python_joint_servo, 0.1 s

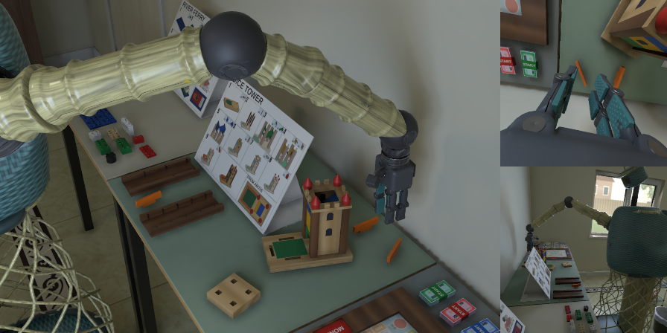R joints 120 37 13 74 -40 -48 9, 848 -553 164, 4 -1 -100, 14 99 0, 31. Torso joints 700. Base. Camera -11 -1412 1140, 40 71 -58, 87 -50 -2
arm.servo_j([2.102, 0.649, 0.219, 1.297, -0.692, -0.836, 0.149])
arm.gripper.move(0.031)
torso.move(0.700)
base.move(0.000, 0.000, 0.000)

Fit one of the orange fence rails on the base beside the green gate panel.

arm.servo_j([2.010, 0.691, 0.313, 1.238, -0.747, -0.827, -0.120])
